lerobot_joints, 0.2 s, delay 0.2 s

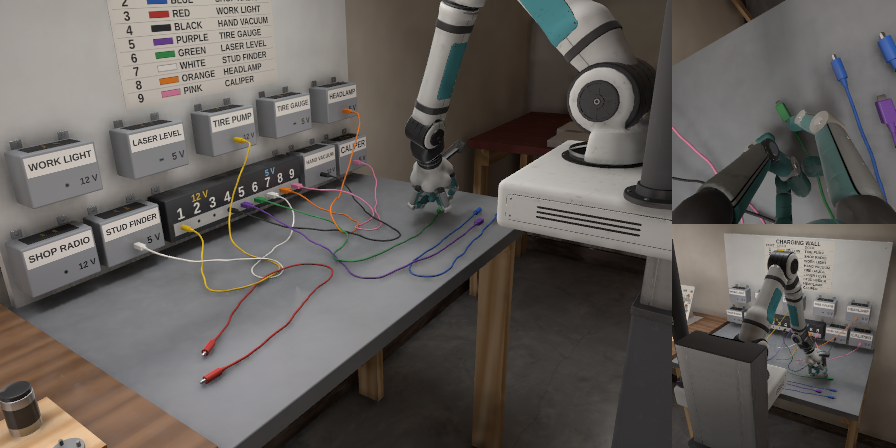R joints 8 35 127 -86 29 -35, 500 -182 44, 18 -52 -84, -26 80 -54, 39, tips 0 28 99, 19 -6 147, 16 22 109, -16 22 108, -19 -6 147. Torso joints 752. Base. Camera -191 1038 526, 60 -71 -36, -78 -63 -5
{"j1.pos": 7.8, "j2.pos": 34.8, "j3.pos": 126.8, "j4.pos": -86.3, "j5.pos": 29.1, "j6.pos": -34.7, "grip.pos": 25, "thumb_x.pos": 0.0, "thumb_y.pos": 28.3, "thumb_z.pos": 99.5, "index_x.pos": 19.4, "index_y.pos": -6.2, "index_z.pos": 146.7, "middle_x.pos": 16.0, "middle_y.pos": 21.7, "middle_z.pos": 108.6, "ring_x.pos": -16.1, "ring_y.pos": 21.7, "ring_z.pos": 108.3, "little_x.pos": -19.2, "little_y.pos": -6.1, "little_z.pos": 146.8, "t1.pos": 751.7, "forward.pos": 0.0, "left.pos": 0.0, "turn_left.pos": 0.0}

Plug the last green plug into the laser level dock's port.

{"j1.pos": 10.6, "j2.pos": 38.6, "j3.pos": 124.9, "j4.pos": -92.4, "j5.pos": 28.3, "j6.pos": -30.8, "grip.pos": 25, "thumb_x.pos": 0.0, "thumb_y.pos": 28.2, "thumb_z.pos": 100.2, "index_x.pos": 19.3, "index_y.pos": -6.1, "index_z.pos": 146.7, "middle_x.pos": 16.0, "middle_y.pos": 21.8, "middle_z.pos": 108.7, "ring_x.pos": -16.1, "ring_y.pos": 21.8, "ring_z.pos": 108.3, "little_x.pos": -19.1, "little_y.pos": -5.9, "little_z.pos": 146.8, "t1.pos": 751.7, "forward.pos": 0.1, "left.pos": 0.0, "turn_left.pos": 0.0}
